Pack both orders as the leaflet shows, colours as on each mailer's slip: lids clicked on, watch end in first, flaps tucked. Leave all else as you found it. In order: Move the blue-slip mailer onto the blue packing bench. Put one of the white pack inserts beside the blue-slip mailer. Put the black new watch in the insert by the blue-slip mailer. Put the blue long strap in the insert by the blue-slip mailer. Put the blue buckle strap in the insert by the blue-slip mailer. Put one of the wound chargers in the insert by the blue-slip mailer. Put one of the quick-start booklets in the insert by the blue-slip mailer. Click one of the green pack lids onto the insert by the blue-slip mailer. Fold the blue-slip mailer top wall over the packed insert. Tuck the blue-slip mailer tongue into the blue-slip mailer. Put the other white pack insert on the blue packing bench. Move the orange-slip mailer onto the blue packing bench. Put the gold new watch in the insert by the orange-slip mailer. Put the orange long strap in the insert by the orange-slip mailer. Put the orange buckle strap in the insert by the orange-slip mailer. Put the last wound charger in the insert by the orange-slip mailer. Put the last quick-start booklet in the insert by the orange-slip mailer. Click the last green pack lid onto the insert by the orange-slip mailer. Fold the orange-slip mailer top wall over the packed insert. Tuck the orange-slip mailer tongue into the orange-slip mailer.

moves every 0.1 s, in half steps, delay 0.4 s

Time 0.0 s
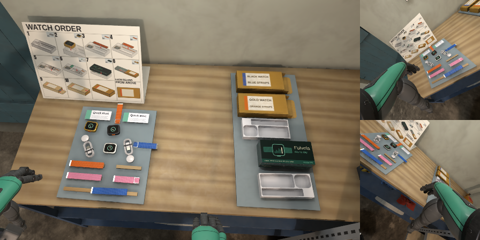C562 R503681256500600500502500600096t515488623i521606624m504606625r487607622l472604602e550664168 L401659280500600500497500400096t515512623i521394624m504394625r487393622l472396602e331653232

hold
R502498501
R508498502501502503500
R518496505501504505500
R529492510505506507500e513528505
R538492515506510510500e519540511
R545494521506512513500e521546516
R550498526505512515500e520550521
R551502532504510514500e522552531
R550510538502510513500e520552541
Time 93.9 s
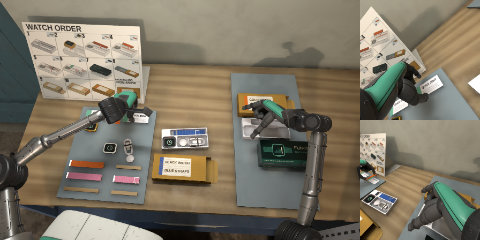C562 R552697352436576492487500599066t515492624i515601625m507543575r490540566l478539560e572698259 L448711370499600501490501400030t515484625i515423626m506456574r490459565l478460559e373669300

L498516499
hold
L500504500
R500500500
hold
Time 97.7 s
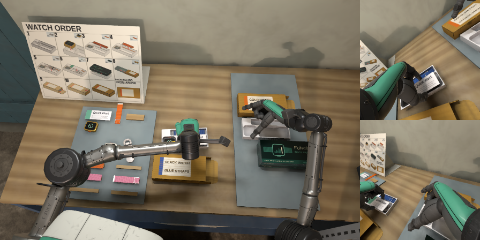C562 R552697352436576492487500599066t515492624i515601625m507543575r490540566l478539560e572698259 L502715344500600501502501400024t515482624i515431625m507455564r490458557l478459552e418667302

hold
hold
hold
hold
R496496500 L500500500499498502500
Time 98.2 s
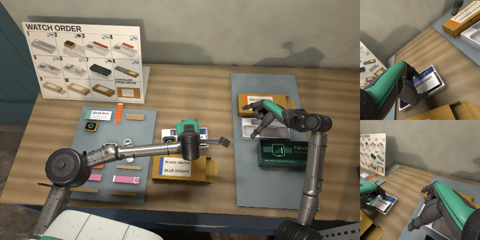C562 R552697352436576492487500599066t515492624i515601625m507543575r490540566l478539560e572698259 L502717345500600502502502400024t515482624i515431625m507455565r490458557l478459552e418668303

R490492501501498498500e506486497
R486492504502496497500e512472495 L500500500500500500500
R488490505502494497500e514464492 L498498499
R490492501e515462490
R497498501e516462484
R505502499e515464481
R512504495499504502500e514470480
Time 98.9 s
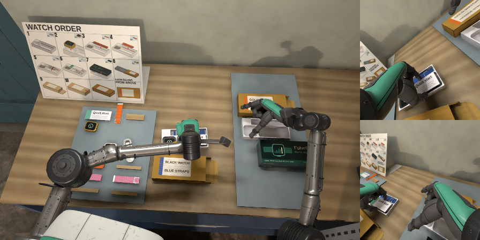C562 R550696353437577491486500599066t515492624i515601625m507543575r490540566l478539560e573695258 L502717345499600502503502400024t515482624i515431625m507455565r490458557l478459552e419668302

R514504496499506502500e511476481
R512504495499504502500e508482482
R509504496499502502500e505490491
hold
R500500500
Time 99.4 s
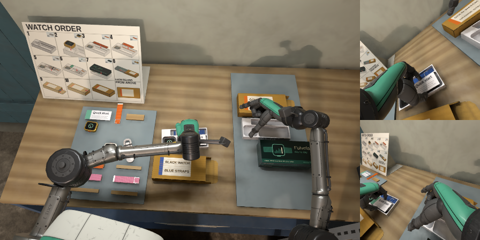C562 R550696353437577491485500599066t515492624i515601625m507543575r490540566l478539560e577686255 L502717345499600502503502400024t515482624i515431625m507455564r490458557l478459552e418668303

hold
hold
hold
Rt500499500i502502500m499501511r500499505l501499501
Rt500498499i504503499m498514534r499501524l502497513
Rt501497499i505504499m498537546r496527549l499509538
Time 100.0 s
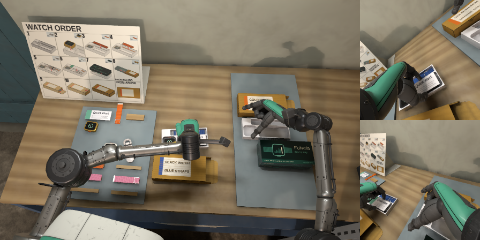C562 R552697352436576492487500599066t515492624i515601625m507543575r490540566l478539560e578683253 L502717345499600502503502400024t515482624i515431625m507455564r490458557l478459552e419668303

Rt501497499i504504499m499557536r497558548l493541546
Rm500542516r499558528l491565527
Rm500524502r501535507l492552505
Rm500512499r501515498l499524495
Rr500509498l501507497
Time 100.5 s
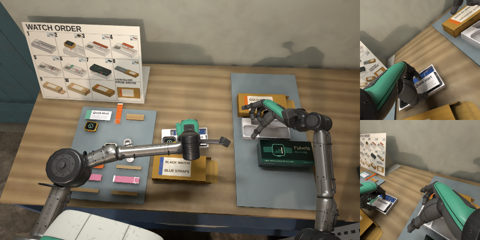C562 R552697352436576492487500599080t515489623i519602625m504567618r488551607l479540588e578683253 L502717345499600502503502400024t515482624i515431625m507455565r490458557l478459552e419668303

Rl502504498
Rl501504498 Lt500492499
hold
Rt500505501i500498500m500498500r500498500l500499501 Lt500493500i501507499
Rt500507502i500499500m500499500r500495500l500497502 Lt500497500i500503500
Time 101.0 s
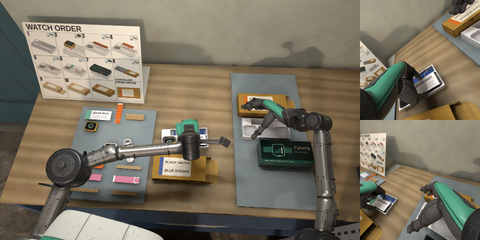C562 R552697352436576492487500599096t515488623i521604625m504606625r488605622l472602604e578683253 L502717345499600502503502400024t515482624i515431625m507455564r490458557l478459552e419668303

Rt500512503i500497501m500497501 Lt501500500i500499500
Rt499501500i500501499m500496500 Lt500501500
Rt500504501m500498500 Lt500502500i500498500
Rt500508501i500499500m500498500 Lt500502500i500498500
Rt500497500i501503499 Lt500504500i500496500
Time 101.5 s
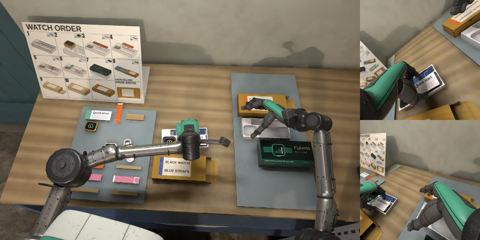C562 R552697352436576492487500599095t516493624i521599626m504605625r488603621l472602604e578683253 L502717345499600502503502400024t514482625i515431626m507455564r490458557l478459552e419668303

Lt500502500i500494500m500501503r500500502l500500502
Lt501500500m500501506l501502503
Lt501498500i500497500m500501507r500502506l500501505
R501498498 Lm500500506r500501505
R517498487502504489500 L500488500r499500503l500500503
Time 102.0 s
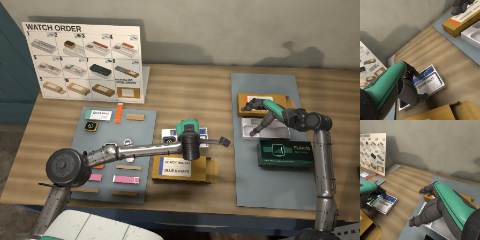C562 R552697352436576492487500599087t515497626i521596627m504602625r488601621l472601604e578683253 L502717345499600502503502400030t514486624i515427626m507455565r490458558l478459552e419668303

R536496470504508477500 L500474500r500500502
R546494460505508468500 L501452498m500500501r500500502l501500501
R547494458503508467500 L499434497l501500501
R548496461503508467500 L480428502501502494500r500500501e472466500
R547498462503508467500 L457432510501506487500l500500501
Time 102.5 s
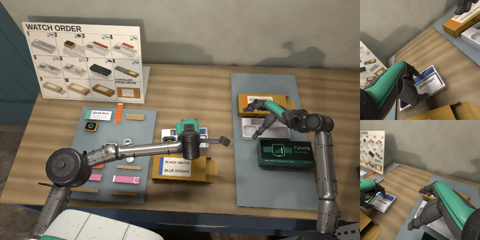C562 R553697351438578492488500599091t515493625i521596627m504601625r488601621l472601604e579683251 L502716345500600502503502400030t515485624i515423626m507456573r490459564l478461558e419668302

R545496461501508466500 L427454518499510478500
R545494461501510466500 L406480522498514471500
R545498461500510468500 L396496525497516466500e345540497
R545500461500508468500 L393500526495516465500e352542480
R542510467499506469500 L393500526494514467500e363546465
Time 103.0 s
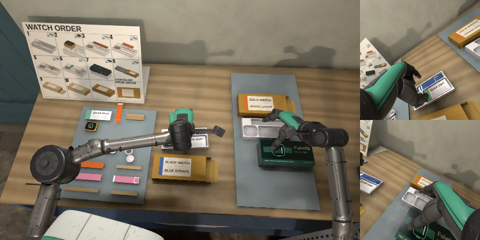C562 R568697340467594499497500600091t515493624i521597627m504601625r488601621l472601604e583678238 L496699346506600502500502400030t515484624i515423626m507456574r490459566l479461559e412661303

R535522472498506476500 L394502524494514467500e378548455
R519520483499504486500 L395504527494514467500e392548447
R506508494 L396502528494516467500e407544442
L395500527492516466500e425538446
L396502528491514467500e441534450
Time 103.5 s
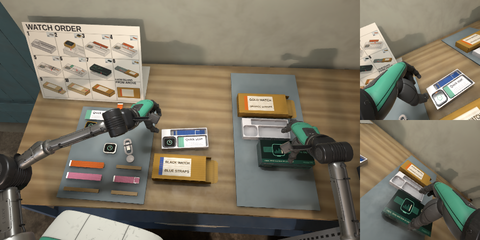C562 R581698330496600501505500600092t515493624i521597627m504601625r488601621l472601604e584674226 L469697353536593496487501401030t515484624i515423626m507456574r490459566l479461560e375671300

R500500500 L429502519494508478500
L473498507
L498500499498502499500
hold
hold
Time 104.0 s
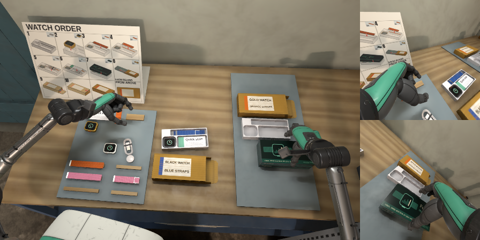C562 R582700328500600500506500600092t515493624i521597627m504601625r488601621l472601604e584674223 L443698360561578484474500403030t515484624i515423626m507456574r490459566l479461560e351682286

hold
hold
L503498499
L503500499
hold
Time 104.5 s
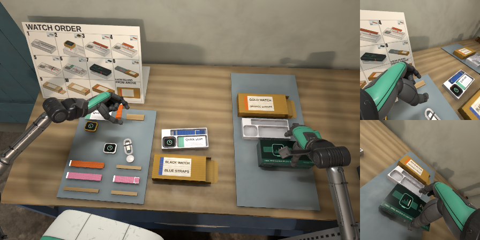C562 R583701328500600500506500600092t515493624i521597627m504601625r488601621l472601604e584674223 L441698360562577483473500404030t515484624i515423626m507456574r490459566l479461560e349683285

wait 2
R500500500 L500500500
R500502500e500492500 L500502500e501494498
Re499482497 Le501486494
Re499472495 L500500500e503478490
Re500466493 Le504472489
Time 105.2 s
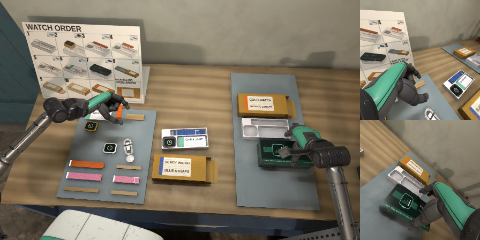C562 R583700328500600500506500600092t515493624i521597627m504601625r488601621l472601604e584674223 L442698360562577483473500404030t515484624i515423626m507456574r490459566l479461560e350683285

Re500462493 Le505470487
Re499462495 Le507470488
Re499464495 L500502500e506472490
R500500500e499472497 L501500498e505476491
R498500499e499480497 Le504484493
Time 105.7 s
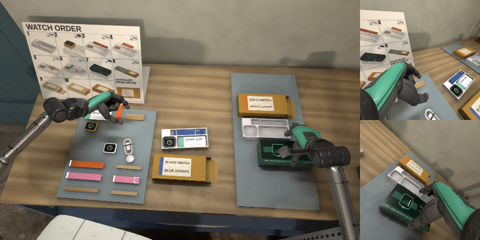C562 R583700329500600500506500600092t515493624i521597627m504601625r488601621l472601604e584669222 L442698361562577482473500404030t515484624i515423626m507456574r490459566l479461560e350679283

R500496500e499488497 L500498500
R501498498
hold
hold
hold
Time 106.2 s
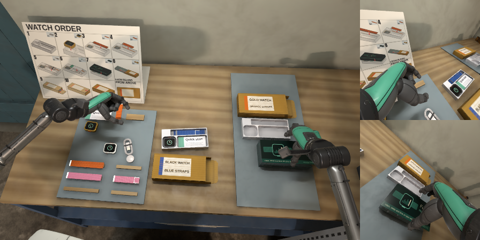C562 R583701329500600500507500600092t515493624i521597627m504601625r488601621l472601604e584660221 L442698360562577482473500404030t515484624i515423626m507456574r490459566l479461560e352672281

hold
Li500498500m500500501
Lt500506501i501492501m499500510r500501504
Lt500515501i503483501m498492529r499501521l502504511
Lt500523499i505477499m498465546r497477549l499493536
Lt500521497i505484498m498446538r496447551l495462547
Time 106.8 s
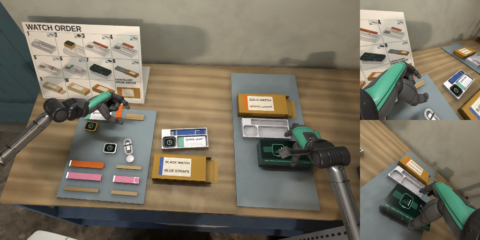C562 R583701328500600500507500600092t515493624i521597627m504601625r488601621l472601604e584660221 L442698360562577482473500404030t515484624i515423626m507456574r490459566l479461560e352672280

Li503489498m500452520r498435530l491438531
Lt500506499m500471504r500461507
Lm500486500r501483498l498470493
Lr500493499l500488494
Lr500494499
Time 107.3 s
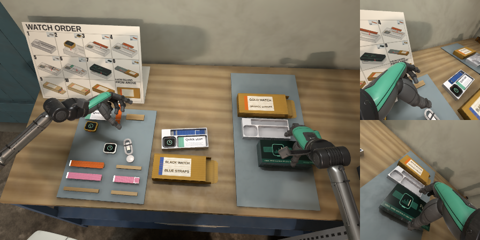C562 R583700328500600500507500600092t515493624i521597627m504601625r488601621l472601604e584660221 L442698360562577482473500404079t515506624i520399626m504425622r488439616l478453598e352671280

hold
R499510502
R500532504497500501500
R501544505i500503499
R502536504 L500500500
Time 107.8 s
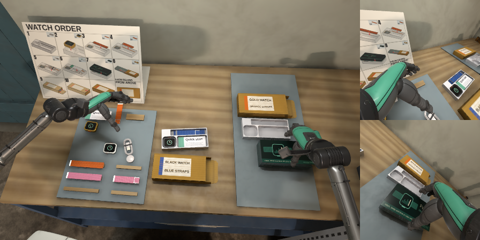C562 R583700328500600500507500600092t515493624i521597627m504601625r488601621l472601604e584660221 L442698360562577482473500404096t515512623i521394624m504394626r487394622l472397603e352671280

R500526500
R499522497
R501516498
R500508500
Ri500504498
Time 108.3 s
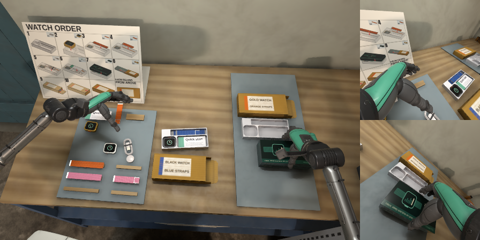C562 R583708329499600499507501600092t515493624i521597627m504601625r488601621l472601604e583661222 L442698361562577482473500404096t515512623i521394624m504394626r487393622l472396602e352671280

Ri500505498
Ri500508498r500499500l500499501
Rt500506501i500503499m500498500r500496500l500497502
Rt500512502i500499500m500497500
R500492500t500513502i500496501m500496500
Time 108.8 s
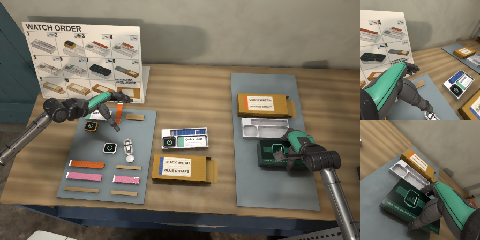C562 R583711329500600499507501600092t515493624i521598627m504601625r488601621l472601604e583661222 L442698360562577482473500404096t515512623i521394624m504394626r487393622l472396602e352671280

R500482500i500497501r500498500
R496466500i500497501m500498500l500501500
R485446503i500497501
R462444510498498499500t501505500i500496501
R430464518495498497500r500499500
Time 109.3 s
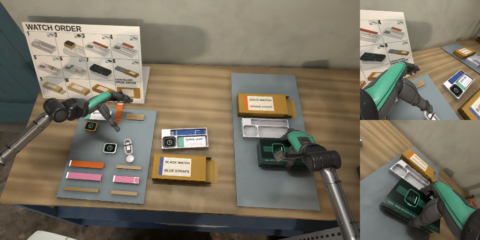C562 R583711329500600499507501600083t515500626i521598627m504598625r488598621l473596606e583661222 L442698360562577482473500404096t515512623i521394624m504394626r487393622l472396602e352672280

R406486522493498496500m500499500l500499500
R398496525493498496500t500506501i500495501r500498500l500499501
R398498525493498496500m500498500
R398498525493498496500
R397498524493498496500t500507500r500497501e478512570
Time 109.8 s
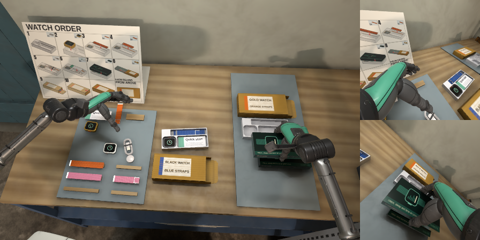C562 R572700332501600497506503600082t515501626i521598627m504597625r488596621l472597606e583661225 L442698360562577482473500404096t515512623i521394624m504394626r487393622l472396602e352671280

R397498524493498496500e472508574
R397498524493496496500l500499500e465508577
R397500524495496497500t500508500i499496500m500498500r500499500l500499501e461506577
R398500525495498497500
R398498525493498496500i500496500m500497500l500499501
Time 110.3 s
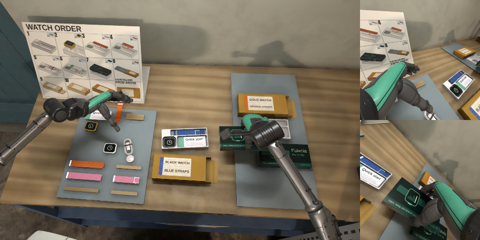C562 R545700339504599490504510599081t515501626i521597627m504596625r488595622l472596607e579666243 L442698360562577482473500404096t515512623i521394624m504394626r487393622l472396602e352671280

R397498524493498496500t499509500i500496500r500498500l500498501
R397498524496496495500i500495500m500496500
R400500521496496495500
R406504520495498497500t499510500i500495500m500495500l500499501e428494558
R421514517495498497500e438494543
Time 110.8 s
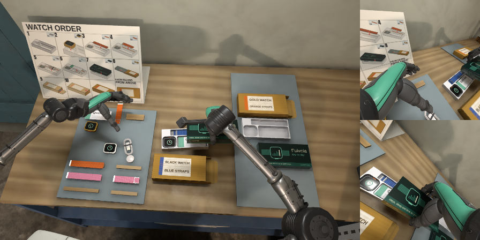C562 R517700345508598483502517599079t516502625i520596626m504596625r488596622l472595607e568667264 L442698361562577482473500404096t515512623i521394624m504394626r487393622l472396602e352672280

R450530511
R476532505
R493518500
R498504499
hold
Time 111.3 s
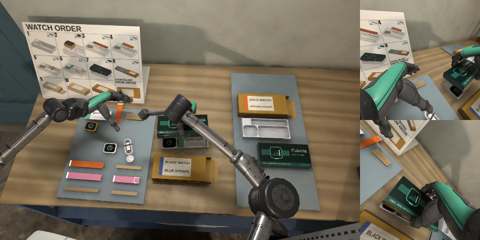C562 R493703351512597478500522598078t515501624i520594626m504595625r488595621l472592608e550667281 L442698361562577482473500404096t515512623i521394624m504394626r487393622l472396602e352671280

hold
R495510497498494499500
R491522492498490499500
R492526493500492500500
R499522495
R502514485
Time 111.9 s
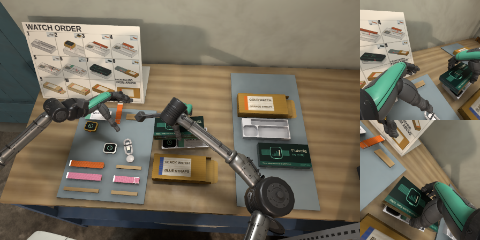C562 R491706351512597478500522598078t515501624i520594626m504595625r488595621l472592608e547669282 L442698360562577482473500404096t515512623i521394624m504394626r487393622l472396602e352671280

R503504474
R515498478
R525498489
R522500494504500500500
R513502494509498501500
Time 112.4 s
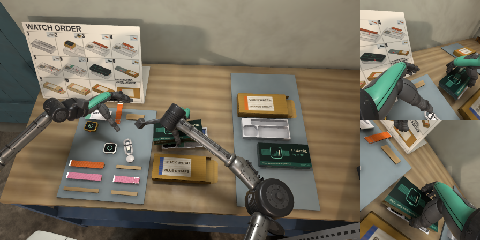C562 R490712349513597478495522597078t515501624i520594626m504595625r488595621l472592608e548671281 L442698361562577482473500404096t515512623i521394624m504394626r487393622l472396602e352671280

R507502492512498500500
R506502490513498501500
R504502489513498501500
R506504490513498501500
R505508491515498502500
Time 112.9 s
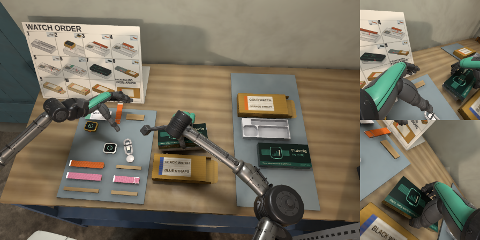C562 R494712346513598482495519598078t515501624i520594626m504595625r488595621l472592608e554672277 L442698361562577482473500404096t515512623i521394624m504394626r487393622l472396602e352671280

R507510492516498504500
R507510495509500508500
R508508498503500511500
R508508498501500510500t500511501i501495501m499496500
R508508498499500509500e515496486
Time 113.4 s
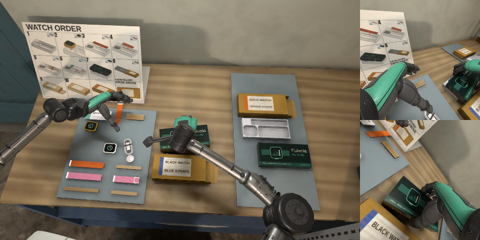C562 R496714344513599495493505600078t515501624i520594626m504595625r488595621l472592608e560674272 L442698360562577482473500404096t515512623i521394624m504394626r487393622l472396602e352671280

R507510500498500508500
R507512500498500508500
R504512500
hold
hold
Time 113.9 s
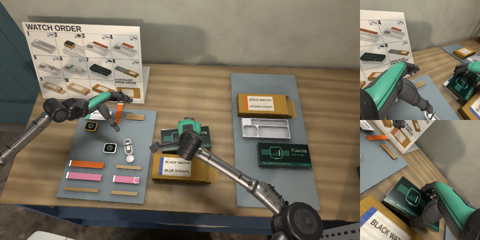C562 R497715343505600501493500600078t515502625i521595626m504595625r488595621l472592608e564675267 L442698360562577482473500404096t515512623i521394624m504394626r487393622l472396602e352671280

R503502499
R503492499
R502486501
R500478500t498511500m501496500
R498468499
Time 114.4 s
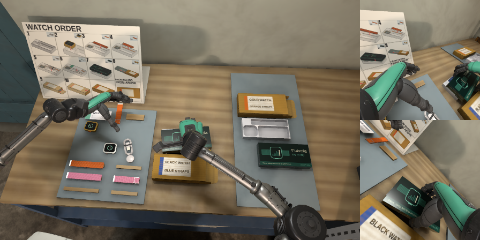C562 R498716343501600501493499600078t516501625i521594626m503594625r488595621l472593608e565675265 L442698360562577483473500404096t515512623i521394624m504394626r487393622l472396602e352671280

R503456499
R519448499
R539442497
R560442495
R569448496499500502500
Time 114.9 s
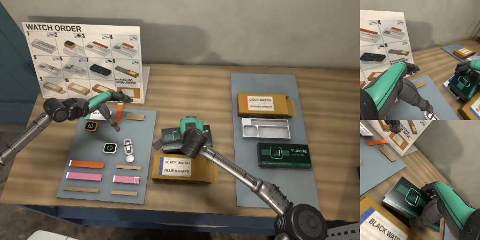C562 R498712343501600500493500600078t515501625i521594626m504595625r488595621l472593608e565674266 L442698360562577482473500404096t515512623i521394624m504394626r487393622l472396602e352671280

R548470497
R517490498t500512501i499495501
hold
hold
R467498513491504492500e466492547
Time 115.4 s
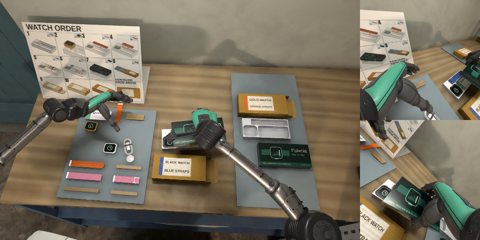C562 R509697343501600500493500600078t514501624i522594626m504595625r488595621l472593608e570668260 L442698360562577482473500404096t515512623i521394624m504394626r487393622l472396602e352671280

R434498527481508485500e429486588
R417500536477510480500e407482599
R419502532479508481500
R436512523484506484500
R457524515490504490500
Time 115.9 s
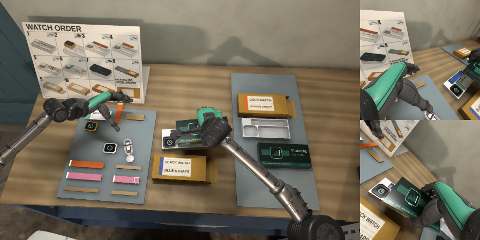C562 R509696343502600497494503600078t515502625i521594626m504595625r488595621l472593608e569667263 L442697360562577482473500404096t515512623i521394624m504394626r487393622l472396602e352672280

R480532507
R494534503
R500532500500500500500
R500528500
R500518500t501512500
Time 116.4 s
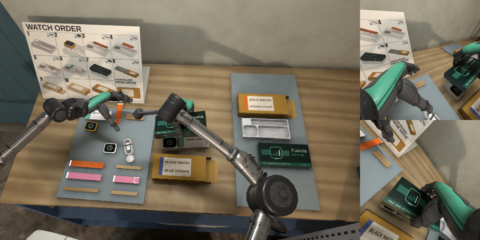C562 R492699350516596478502522598078t515502625i521594626m504595625r488595621l472593608e547664282 L442698361562577482473500404096t515512623i521394624m504394626r487393622l472396602e352671280

hold
hold
hold
R503512499501498503500
R504524498500498504500
